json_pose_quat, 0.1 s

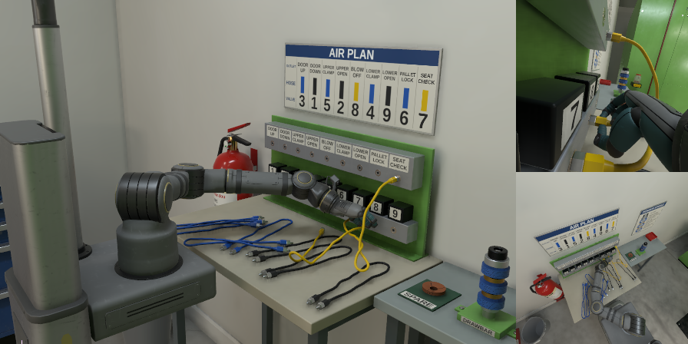R 627 -154 912, 59 -36 -72, -20 -93 29, 0, tips 10 31 89, 16 49 92, 5 37 53. Base. Camera -360 -955 1426, 58 76 -28, 80 -60 0
{"arm": {"position": [0.627, -0.154, 0.912], "rotation": [0.175, 0.927, -0.047, 0.329], "gripper": 0.000, "thumb": [0.010, 0.031, 0.089], "index": [0.016, 0.049, 0.092], "middle": [0.005, 0.037, 0.053]}, "base": [0.000, 0.000, 0.000]}

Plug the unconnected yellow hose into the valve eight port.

{"arm": {"rotation": [0.176, 0.927, -0.047, 0.329], "gripper": 0.010, "thumb": [0.015, 0.022, 0.091], "index": [0.014, 0.057, 0.091], "middle": [0.005, 0.037, 0.060]}}
